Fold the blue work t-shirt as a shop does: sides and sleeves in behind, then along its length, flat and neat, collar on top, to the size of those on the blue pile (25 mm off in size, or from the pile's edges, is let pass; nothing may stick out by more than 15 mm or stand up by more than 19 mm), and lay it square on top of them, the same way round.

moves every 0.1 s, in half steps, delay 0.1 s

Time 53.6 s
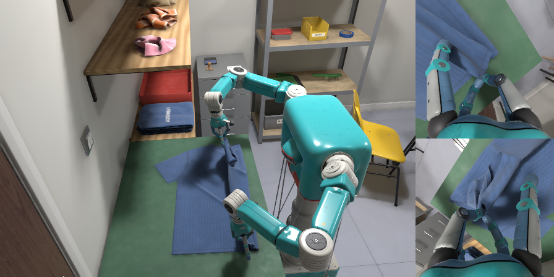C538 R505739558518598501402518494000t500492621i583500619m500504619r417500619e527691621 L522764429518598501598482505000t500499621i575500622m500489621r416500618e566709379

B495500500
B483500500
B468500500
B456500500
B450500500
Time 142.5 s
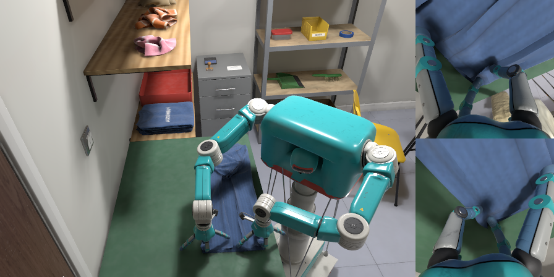C538 R483781434500600500526500403015t500486624i596500608m500515623r404500609e490722505 L539780436500600500474500597021t500521623i596500608m500486624r404500609e604723404

Rm500495500 L502506500m500506499
Rm500495500 Lm500503499
Rm500494500 L502504500t500489495i498500502m500515491r502500502
Rm500494500 Lt500480490i495500504m500526481r505500504
Rt500505498m500493496 L502504500t500476485m500530474
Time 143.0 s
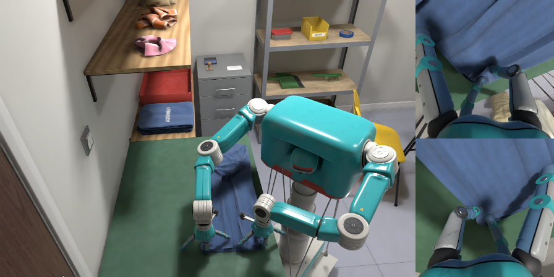C538 R483781434500600500526500403008t500487623i596500608m500509624r404500609e490722505 L539780436500600500474500597007t500516621i596500609m500496619r404500609e604723404

R500502504t500515492i496500503m500480486r502500502 Lt500484490i495500504m500521482r505500504
R500500504t500523485i495500504m500471475r505500504 L500502500t500484490i495500504r505500504
R502498500t500523484i495500504m500471474r506500505 Li495500504r505500504
Ri495500504r505500504 L502502500i494500504r506500504
Ri495500504r505500504 Li494500504r506500504
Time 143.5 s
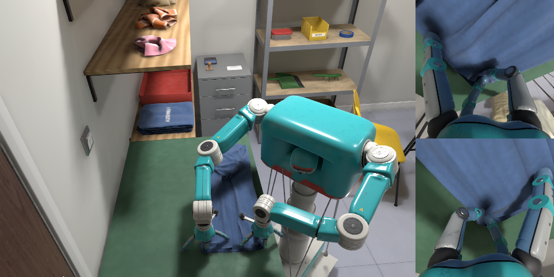C538 R483782434500600500526500403000t500491622i592500612m500503621r408500612e490722505 L539781436500600500474500597000t500512619i588500615m500500617r412500615e604723404

Ri494500504r505500504 Lt500483490i495500503m500521482r505500503
Ri494500504r506500504 Li495500503r505500503
Ri494500504r504500503
Ri494500503 Lt500483489i496500502r503500502
R500490500498500498500i494500503r502500501 L502494498498498500500m500522481
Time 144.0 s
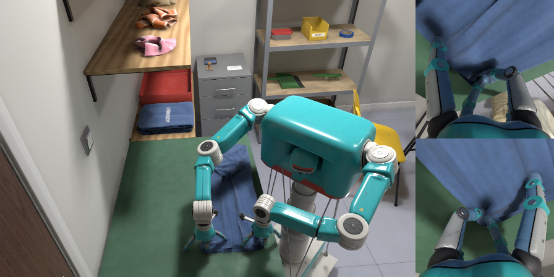C538 R483782434500600500526500403000t500491622i584500618m500503621r415500617e490722505 L539781436500600500474500597000t500512620i581500619m500500617r419500620e604723404

R500480500496500498500i494500503r501500500 L502484498496498500500
R498470500494500500500i495500502 L500472500494500500500i497500501r500500499
R500462502492500500500i496500502r502500501 L500462502494500500500t500482488r499500499
R500456502492500500500r505500503 L500456502492500500500i497500501m500522480r500500499
R498456500494500500500 L500454500492500500500r503500501
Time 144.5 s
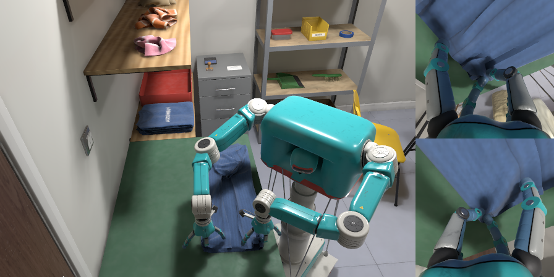C538 R483775434501600495526495404000t500491622i576500621m500503621r417500618e487720508 L539775436500600496474504596000t500512620i577500621m500500618r420500620e603720403

R498456500494500500500 L500456500494500500500
R500462502492500500500 L502462500494500500500r503500502
R500470502 L502468502494500500500r502500501
R500476500496500500500 L502474502
L502486500498500500500
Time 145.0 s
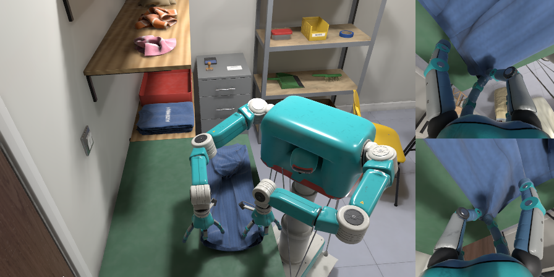C538 R482766433501599490526490404000t500491622i575500622m500503621r422500621e484717511 L539765435500599490474510596000t500512620i576500622m500500618r424500622e601713403

R502494502 L500494500
hold
hold
hold
hold
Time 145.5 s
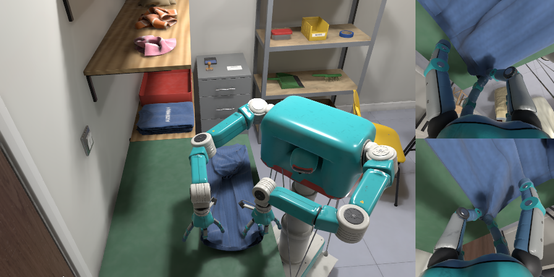C538 R482765433501599489526489404000t500491622i575500622m500503621r422500621e483716511 L539764435500599489474510596000t500512620i576500622m500500618r425500622e601712403

hold
hold
R502494500 L502496502
R500484498496500500500 L502484500496500500500
R500470498492500500500 L500470498492500500500
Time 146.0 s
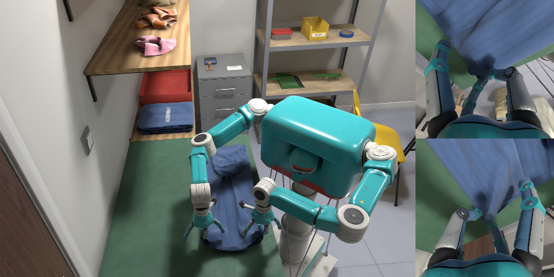C538 R482764433501599489526489404000t500491622i575500622m500503621r422500621e483716511 L539764435500599489474511596000t500512620i576500622m500500618r425500622e601712403

R500456498490500500500 L500456498490500500500
R500446498488500498500 L500446498488500498500
R500438496484500497500 L500438496484500497500e486440509
R498434496484500499500 L498432498482500499500e486418511
R498430498484500499500 L500428498484500499500e493414514
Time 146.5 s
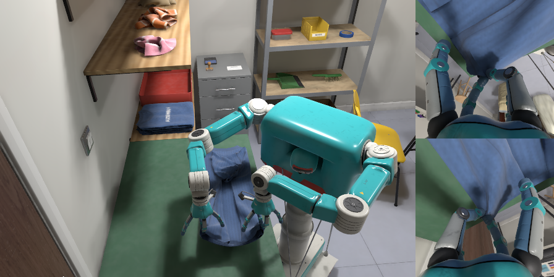C538 R482751432502597477526478406000t500491622i575500622m500503621r422500621e481713514 L538750434501597477474522594000t500512620i576500622m500500618r425500622e598702405

R502428498484500499500 L500428498484500497500e493418520
R502430500484500499500 L500430498484500497500e495422524
R500426500484500499500 L500428500484500499500e499422526
R500430502484500497500 L502428502486500499500e501428528
R502428500484500497500 L502428500486500499500e503428532
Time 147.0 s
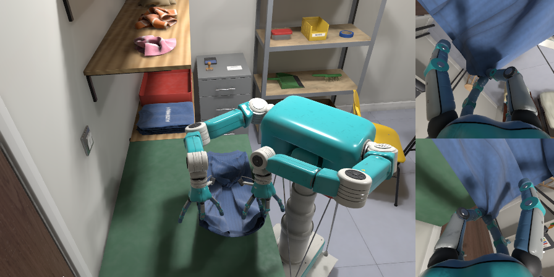C538 R482732431502593463526464411000t500491622i575500622m500503621r422500621e477706518 L538731433502593463474537589000t500512620i576500622m500500618r425500622e596679411

R502428502486500499500 L500428500486500499500e505432534
R502428502486500499500 L500428502486500499500e507436536
R502428504488500500500 L502430504486500499500e507440538
R502430506490500500500 L502430504488500498500e508442540
R500434506490500500500 L502434506490500498500e508448540
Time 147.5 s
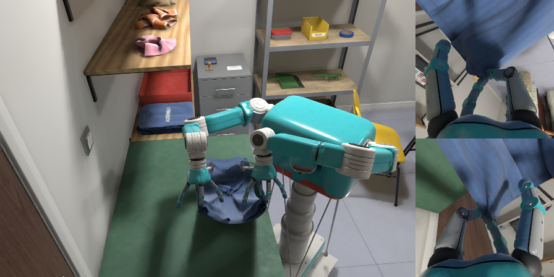C538 R482713431503587451526452416000t500491622i575500622m500503621r422500621e476699521 L538712433503587451475548584000t500512620i576500622m500500618r425500622e598661420

R500442506490502500500 L502442506492500500500m500523480e509460532
R502452506492500500500 L500452506494500500500e507468528
R502464504 L500464504494500500500e507470528
R500480504498500500500 L502478504e505482518
R502490502 Le502494506
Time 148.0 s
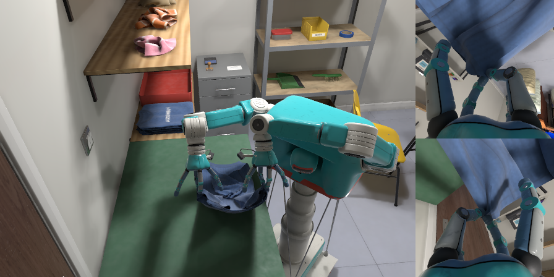C538 R481701432503584446525447419000t500491622i575500622m500503621r422500621e476694522 L538699434503584445475553581000t500512620i576500622m500500618r425500622e600650429

hold
R502496500
hold
hold
hold
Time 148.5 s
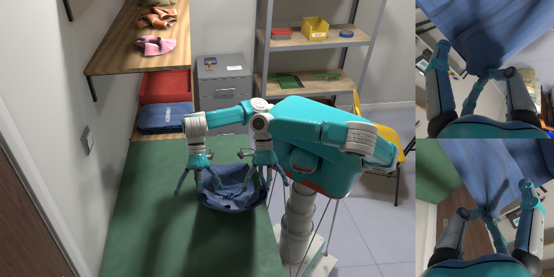C538 R481701432503584446525447419000t500491622i575500622m500503621r422500621e476693522 L538699434503584446475553581000t500512620i576500622m500500618r425500622e601649430

hold
hold
hold
hold
hold
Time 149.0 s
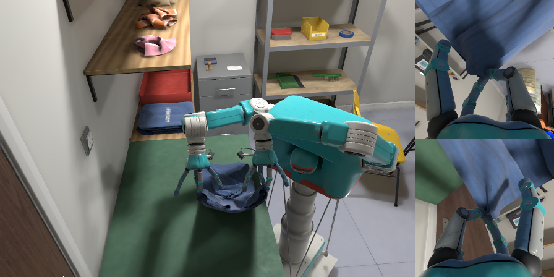C538 R481701432503584446525447419000t500491622i575500622m500503621r422500621e476693522 L538699434503584446475553581000t500512620i576500622m500500618r425500622e601649430

hold
hold
hold
hold
hold
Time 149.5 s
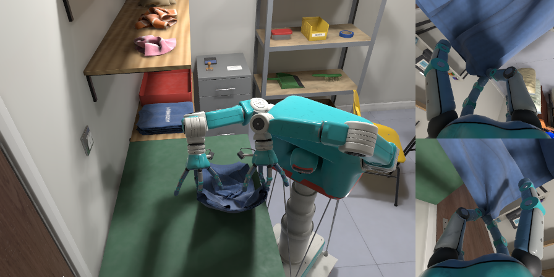C538 R481701432503584446525447419000t500491622i575500622m500503621r422500621e476693522 L538699434503584446475553581000t500512620i576500622m500500618r425500622e601649430

hold
hold
hold
hold
hold
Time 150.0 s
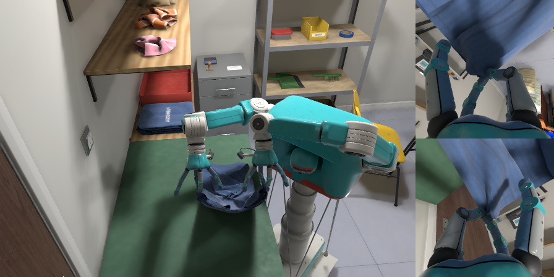C538 R481701432503584446525447419000t500491622i575500622m500503621r422500621e476693522 L538699434503584446475553581000t500512620i576500622m500500618r425500622e601649430

hold
hold
hold
hold
hold
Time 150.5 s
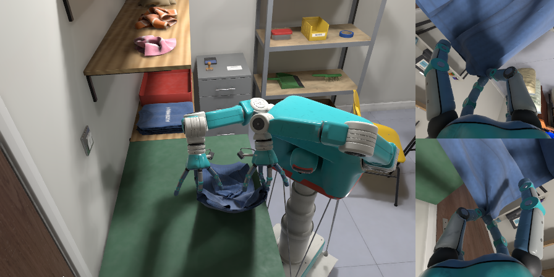C538 R481701432503584446525447419000t500491622i575500622m500503621r422500621e476693522 L538699434503584446475553581000t500512620i576500622m500500618r425500622e601649430

hold
hold
hold
hold
hold
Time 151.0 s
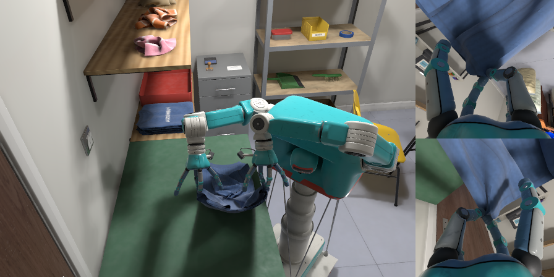C538 R481701432503584446525447419000t500491622i575500622m500503621r422500621e476693522 L538699434503584446475553581000t500512620i576500622m500500618r425500622e601649430

hold
hold
hold
hold
hold
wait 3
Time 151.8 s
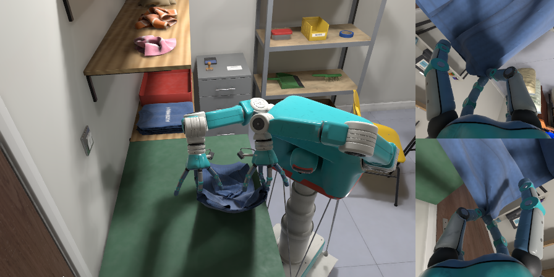C538 R481701432503584446525447419000t500491622i575500622m500503621r422500621e476693522 L538699434503584446475553581000t500512620i576500622m500500618r425500622e601649430

hold
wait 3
R502494502 L502494502
R502482502e502494496 L502482502e496500490
R502464502e504484492 L502466502e493492484
R504452502e508474488 L502452500e493480486
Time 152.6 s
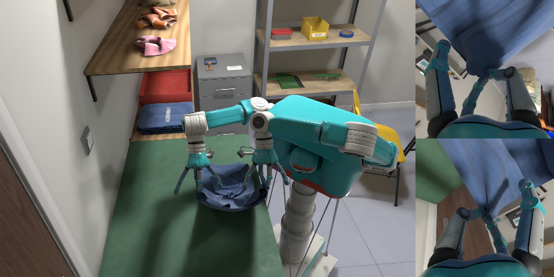C538 R481698432503584445525447419000t500491622i575500622m500503621r422500621e476693522 L538697434503584446475553581000t500512620i576500622m500500618r425500622e600649429

R502448502e508470488 L502446502e494474490
R502448502e508468488 L502448502e494474492
R500454502e508470488 L502454500e494474492
R500466500e506478492 L502466502e494476492
R502482500e504490494 L500482502e494488492
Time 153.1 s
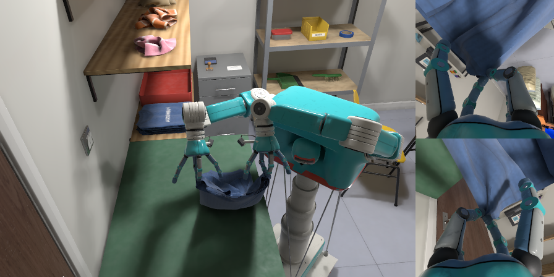C538 R481685432503584445525447419000t500491622i575500622m500503621r422500621e478685518 L538684434503584446475553581000t500512620i576500622m500500618r425500622e599642426

Re502500496 Le496500494
hold
hold
hold
hold
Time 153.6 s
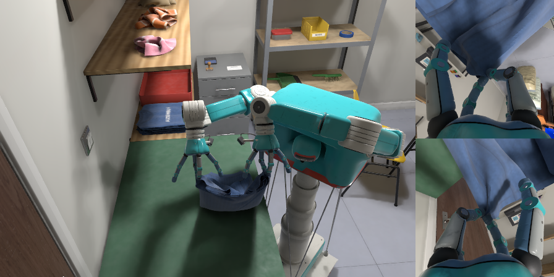C538 R481685432503584445525447419000t500491622i575500622m500503621r422500621e479684518 L538683434503584446475553581000t500512620i576500622m500500618r425500622e598641425

hold
hold
hold
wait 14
R502508504502500498500 L502508504502500500500e502498500
R502522506506500500500 L502522506506500500500e506492502
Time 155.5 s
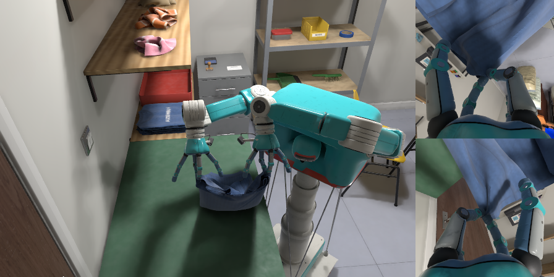C538 R481684432503584445525447419000t500491622i575500622m500503621r422500621e479684518 L538683434503584446475553581000t500512620i576500622m500500618r425500622e598641425

R502534510508500500500 L502532508508500500500e506492502
R502538512510500500500 L502540512510500502500e504496500
R501544518512500500500 L501546516512500502500e498508494
R501548522514500501500 L501548522514500501500
R501548528516500501500 L501548528516500501500
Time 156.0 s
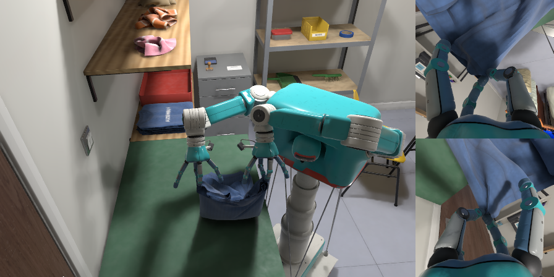C538 R482695435503588452525453415000t500491622i575500622m500503621r422500621e478688519 L538693436502588452474546585000t500512620i576500622m500500618r425500622e599640425

R501546532518500501500 L499546532516500503500
R501542538518500503500 L501544538518500501500
R498538542518500503500e485498531 L500538544518500501500
R498534546518500501500e483488533 L498534548518500503500
R498526550518500501500e485486531 L498530550518500503500
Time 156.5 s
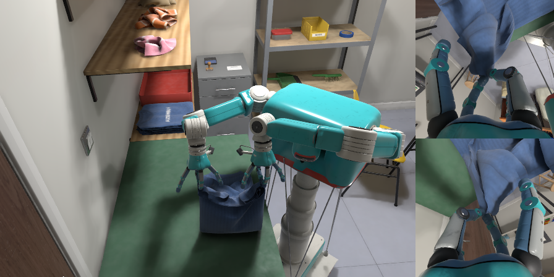C538 R481708444502595468526468409000t500491622i575500622m500502620r422500621e476692524 L538707446502594467474532591000t500512620i576500622m500501618r425500622e596647422

R498524552518500501500e485488535 L500526552520500501500
R498522554518500501500e485482537 L500522556520500501500
R500524554518500501500e487488538 L498524556516500501500
R500524552514500501500e489492534 L498524552514500501500
R498528552512500500500e488494540 L498528552512500502500
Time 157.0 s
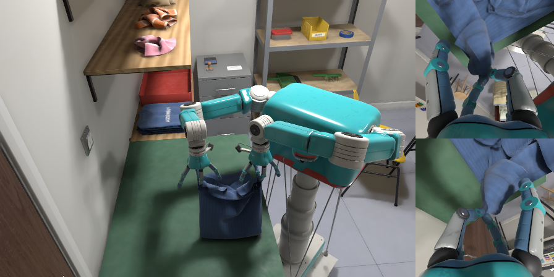C538 R481716459501599484526484405000t500491622i575500622m500502620r422500621e471688534 L537715460501599483474516595000t500512620i576500622m500501618r425500622e591653423

R498530550510500500500e488498544 L498530552510500502500
R498530550508500500500 L500532550508500500500
R498532550508500500500 L500532548508500500500
R498530548508500500500 L498530548508500500500
R498534546508500500500 L498532548508500500500
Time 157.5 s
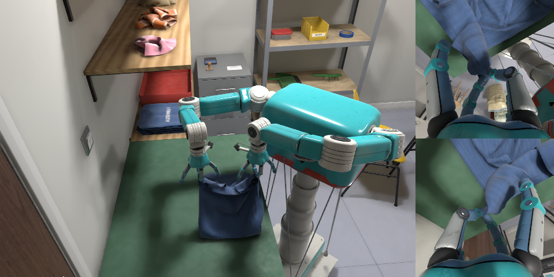C538 R480726473501600493526493404000t500491622i575500622m500502620r422500621e469689545 L536725474500600493474507596000t500512620i576500622m500501618r425500622e586659427

R498532542506500500500 L498532544506500502500
R499528538506500500500 L499528538506500502500
R501522530506500500500 L501522530506500500500
R501516522 L501516522504500500500
R500506512502500500500 L500508512
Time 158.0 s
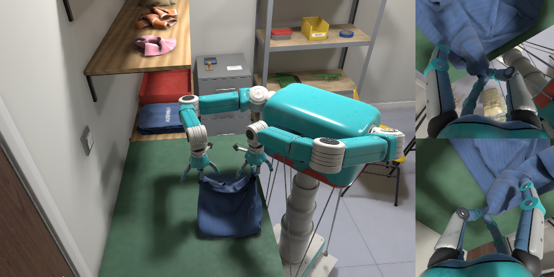C538 R480735484501600499526499403000t500491622i575500622m500502620r422500621e468693554 L536734485500600499474501596000t500512620i576500622m500501618r425500622e581665431

hold
hold
hold
L502496500
hold
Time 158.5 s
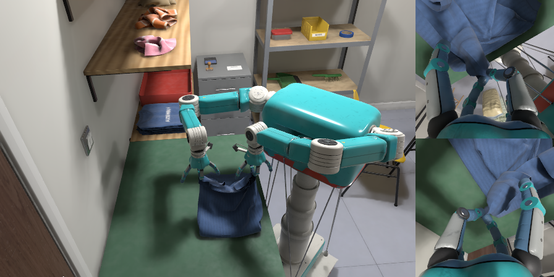C538 R480736485501600500526500403000t500491622i575500622m500502620r422500621e468693555 L536735487500600500474500596000t500512620i576500622m500501618r425500622e581666432

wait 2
R502496500
R502496498 L502496500 B500500499
B500500497
B500500495
R502496500500498502500 L502498500500498500500 B500500493
R504496498 L504496500 B500500492
